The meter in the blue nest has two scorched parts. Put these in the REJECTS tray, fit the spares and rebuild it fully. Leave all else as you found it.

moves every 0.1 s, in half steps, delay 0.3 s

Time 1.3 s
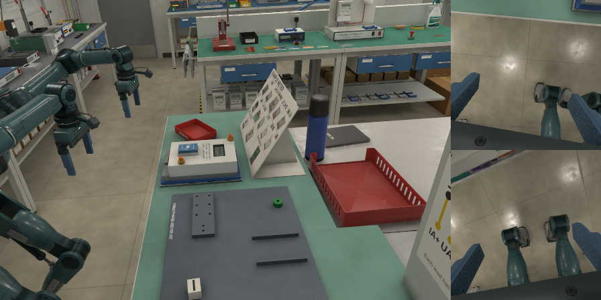C531 R382636470500600500489500401110e354592401 L399636566500600500490500401110e334593600

hold
B503500502
B512500507
B525501514
B539502520
B549503526
B557504531
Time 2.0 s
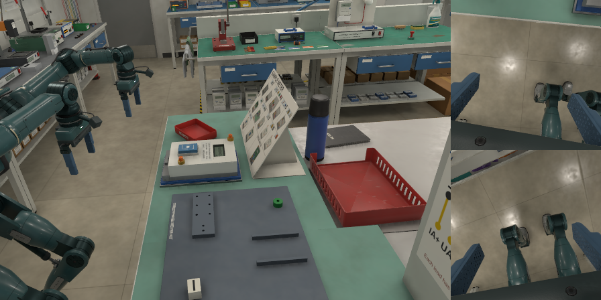C531 R385636471501600500491500400110e356592401 L400635567501600500491500400110e335593600

B563504535
B567504537
B567504537
B565504535
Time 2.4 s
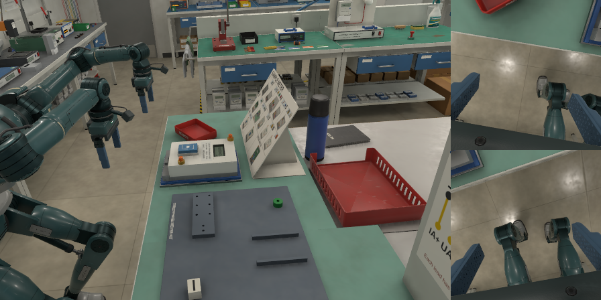C531 R406636478501600500498500400110e380592407 L414636576501600500499500400110e345593603

B560504533
B552503529
B543503524
B532502518
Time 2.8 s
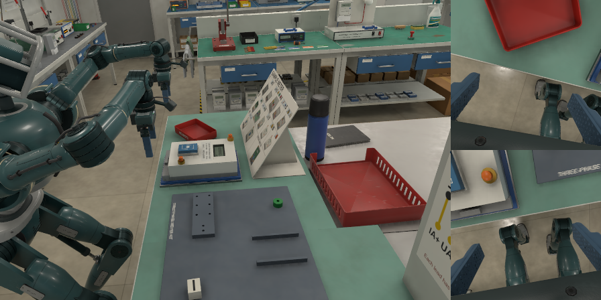C531 R434636491500600500509500400110e416592417 L432636589500600500510500400110e360593609

B520501511
B508500504
hold
hold
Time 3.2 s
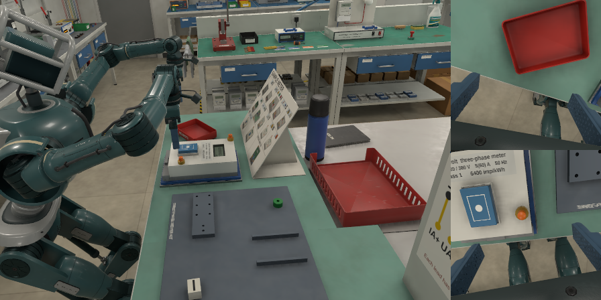C531 R450636501500600500516500401110e439592427 L442636599500600500516500401110e369593614

hold
hold
hold
hold
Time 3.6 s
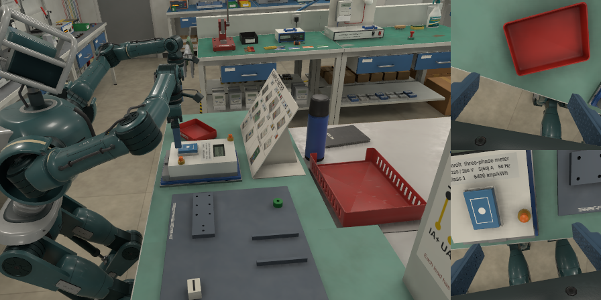C531 R451636502500600500516500401110e441592428 L442636599500600500516500401110e370593615

E490503
E465511
E433520
E408528
E403529
E420524
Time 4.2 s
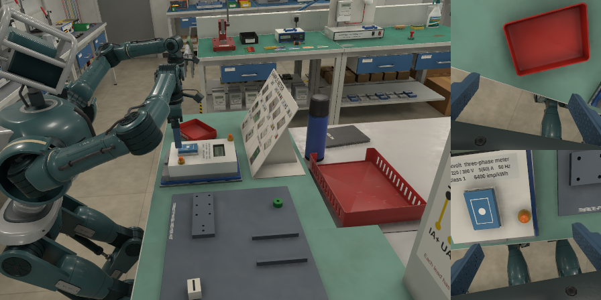C531 R451636502500600500516500401110e441592428 L442636599500600500516500401110e370593615

E451514
hold
hold
hold
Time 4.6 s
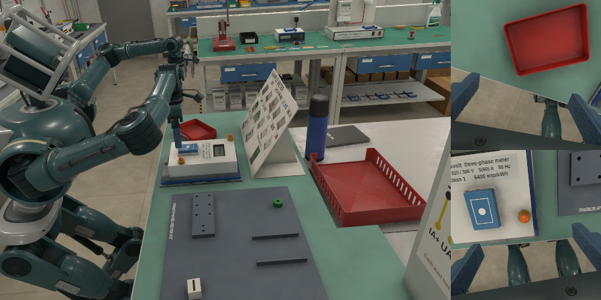C531 R451636502500600500516500401110e441592428 L442636599500600500516500401110e370593615

hold
hold
hold
R500502500500512500460 L506502492500510500460
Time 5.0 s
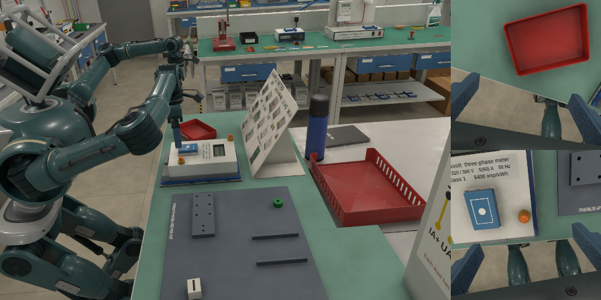C531 R451636502500600500516500401110e441592428 L442636599500600500516500401110e370593615

R500506500500526500460 L517504483500522500460
R502510502500550500460 L532508465500540500460
R504512502500570500460 L544510450500558500460
R504514504500586500460 L555512439500572500460e560486469
R504518504500594500460 L561514433500580500460e566486461
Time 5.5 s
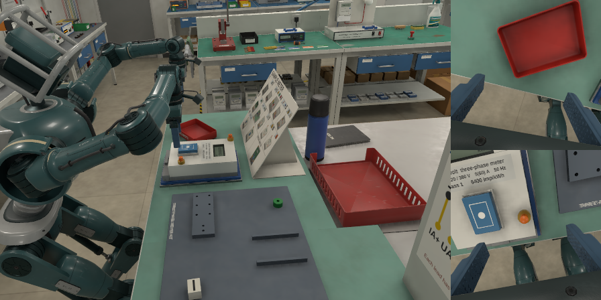C531 R451637502500600500503500400092e441591428 L444636597500600500506500400094e372593614

R504518504500596500460 L563514431500582500460e568492457
R504518502500596500500 L563514431498584500467e568500455
R504518502500596500500 L563514431498584498500e566502453
R504518504500596500500 L563514431500582498500e567506449
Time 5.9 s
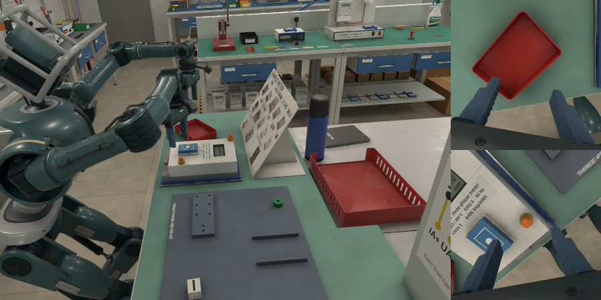C531 R452640502500600500444500417056e441590429 L456639584500600500455500411058e384591608

R504516504500598500500 L563514431500582498500e567510443
R504516504500596500500 L561514431500584498500e565514439
R504516502500592500500 L561514431500584498500e561516435
R504514502500582500500 L563514431500584498500e560518427
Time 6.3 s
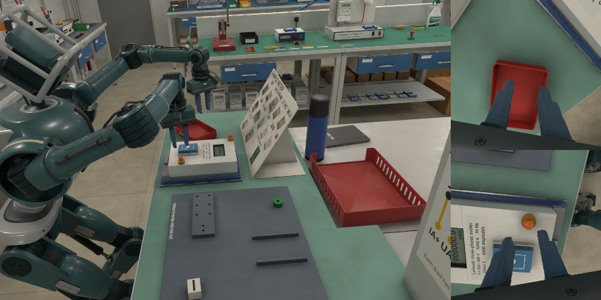C531 R453644503500600500404500472030e440588429 L470641570500600500413500452029e399591598

R502512502500560500500 L563514433500582500500e556520419
R500508502500538500500 L561514433500582500500e552524412
R500502502500518500500 L557512437500578498500e546524412
L551512444500570498500e538524410
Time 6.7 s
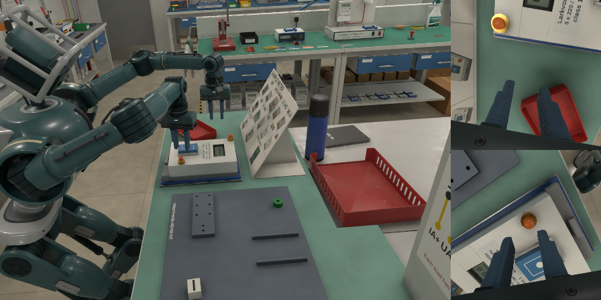C531 R453647504500600500406500534030e439586431 L483644556500600500401500510029e412594584

L538508460500550498500
L523504475500532498500
R500500500 L512500491
L504500498500504498500
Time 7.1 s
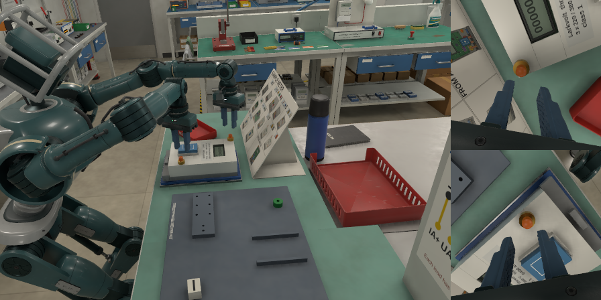C531 R453648504500600500411500545030e439585431 L494647544499600500419499559029e423599565

hold
hold
R496508496500502500500 L494506500500500500500
R490518492 L486516499
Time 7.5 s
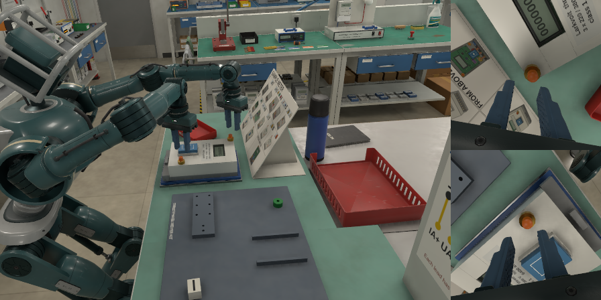C531 R453648504500600500411500545030e439585431 L497647541500600500425500567029e425601558

R490530492500502500500 L484528499500502500500
R492538494500502500500 L488534499
R496536496 L494536500
R498528498 L498528500
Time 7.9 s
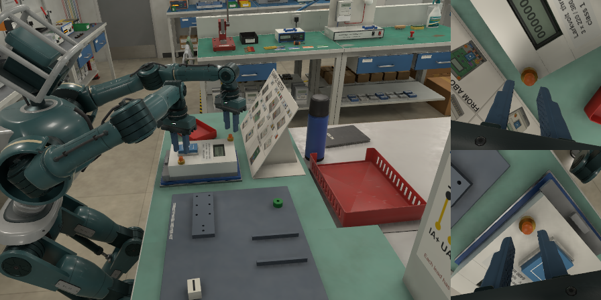C531 R452650503500600500411500545030e439585430 L495649541500600500426500567029e424601562

R498514500 L500516500
hold
R500500500
R500500500500500500470 L500498500500500500470
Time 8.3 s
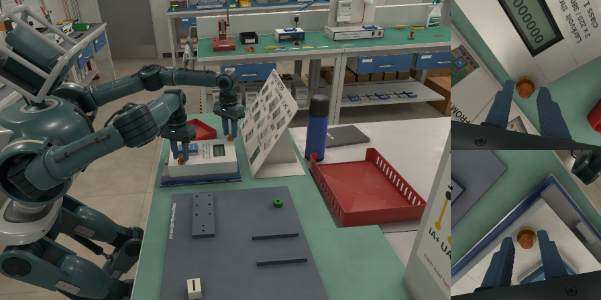C531 R451657502500600500411500546030e440588430 L494656541500600500426500567029e423603566

hold
hold
hold
hold
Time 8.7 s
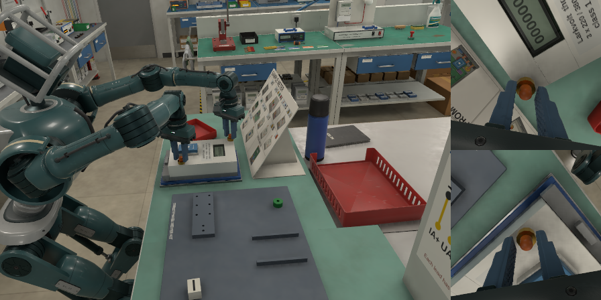C531 R451657502500600500411500546022e440588430 L494656541500600500426500567020e423604566

hold
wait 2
R502488500e494488500 L500490500
R502474498500502500500 L500476502
R500456492500508500500 L496458504500494500500
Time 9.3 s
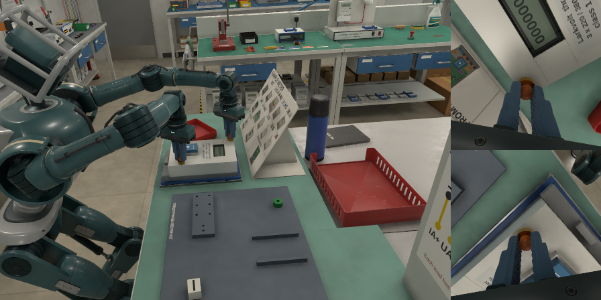C531 R451657502500600500411500546014e440588430 L494656541500600500426500567014e423604566

R499456484500518500500 L490458510500488500500
R500474466500536500500 L483482521500476500500
R498502450500556500500 L474512533500464502500e482492547
R499524436498570500500 L468536540500456502500e475498561
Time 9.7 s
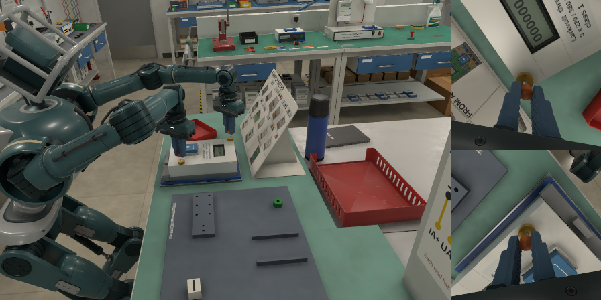C531 R451651501500600500413500550014e439585429 L493650542500600500424500565014e423602565

R499534430498578500500 L464548542500450500500e473506567
R500538426498580500500 L462554544500448500500e469512567
R500540424500582500500 L462556544498448500500e471510559
R500540424500582500500 L464556542500450500500
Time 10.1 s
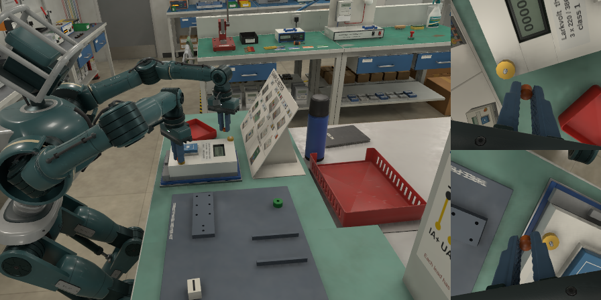C531 R451652490500600500441500581014e436582420 L488653549500600500410500543014e419600574

R500540426500582500500 L466556538500454502500
R499542430498578500500 L475554529500468502500
R499544436498572500500 L485552519500480500500
R498546450500554500500e496530460 L494544510500490500500
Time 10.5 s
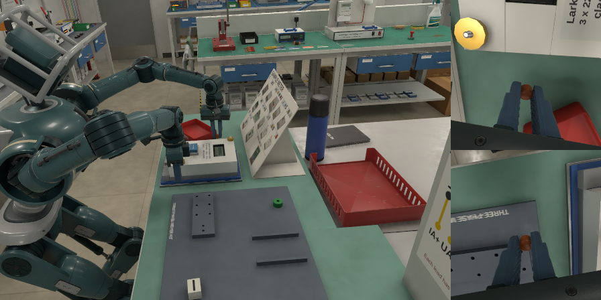C531 R451660475500600500496500600014e433582408 L480665557501600500400501508014e413602587

R500548468500534500500e506544466 L498536504
R501544484500518500500e513546481 L500528500
R500534494e510530494 L500522500
R500528498e508518500 L500512500
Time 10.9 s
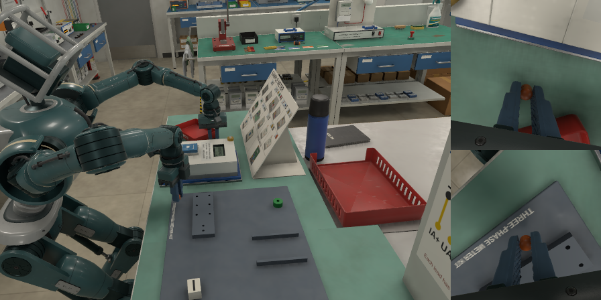C531 R451670463500600500540500592014e430585398 L477675561500600500400500494014e411606592

R500522500
R500514502
hold
hold
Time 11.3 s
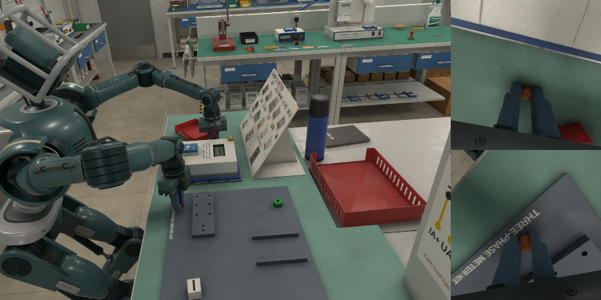C531 R451677461500600500545500589014e432592395 L477678561501600500400501494014e411608592

R500502500500500500516 L498502500500500500516
R500500500 L498500500
hold
hold
hold
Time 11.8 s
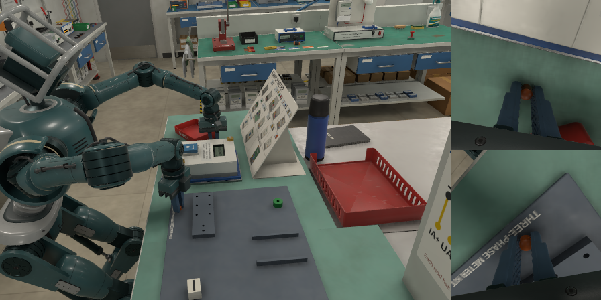C531 R451677461500600500545500589017e432592396 L477678561501600500400501494015e411608592

hold
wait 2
R500486500 L502486500
R500472502 L502470498
R500450508500504500500 L502446496500506500500
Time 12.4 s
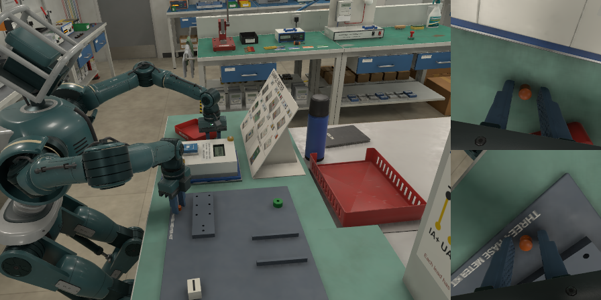C531 R451677461500600500545500589030e432592395 L477678561501600500400501494030e411608592

R501436516500510500506 L506428490500516500500e500468490
R502438538500522500500 L519424479500540500500e511464473
R501450558500532500500 L530430465500564500506
R501464570500538502500 L536448458500578500500
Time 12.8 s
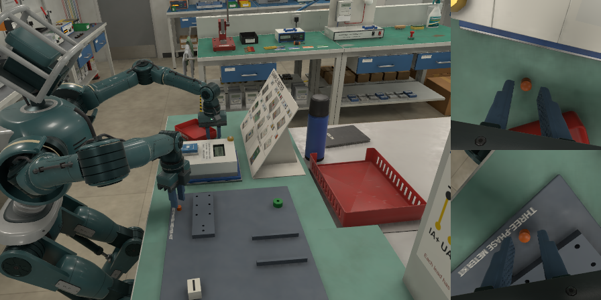C531 R451670462500600500547500588030e431590395 L477670560501600500400501497030e410606592

R500472574500540502500 L536464458500584500500
R500476574500542500500 L536474456500586500500
R500476574500542500500 L538474454500588500500e531500435
R500474574500542500500 L536476456500582500500e527498433
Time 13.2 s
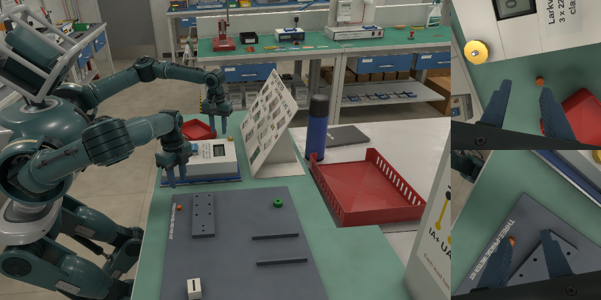C531 R451660474500600500566500575036e432584404 L483657553500600500409500542036e414601584

R500476574500542500500 L532478462500574498500e523502441
R501478568500540500500 L523484473500554498500e516502455
R501480562500534498500 L515490483500536498500
R500484544500524498500 L506494492
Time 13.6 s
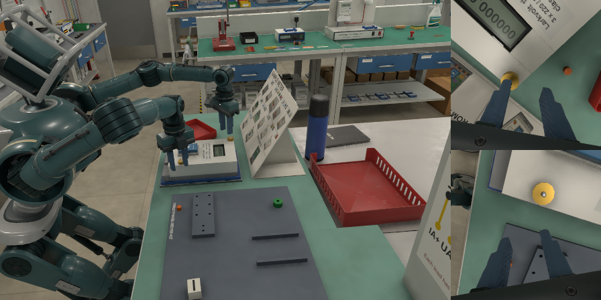C531 R451655490500600500585500552036e434579419 L491652544499600500449500586036e421601572

R501490528502516500500 L502498498500506500500
R501496512
R500500504500502500500
hold
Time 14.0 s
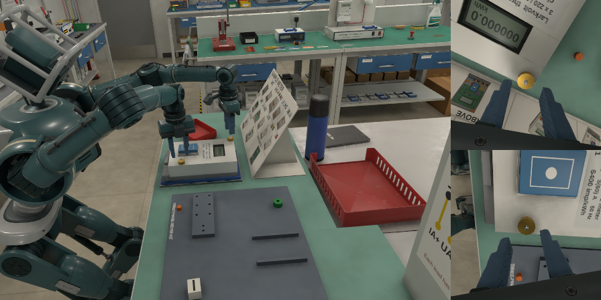C531 R451651501500600499595500532036e434576431 L494650541500600499469500595036e423602565

R500500500
L500502500
R500508500 L500510500
R500518500 L500520500
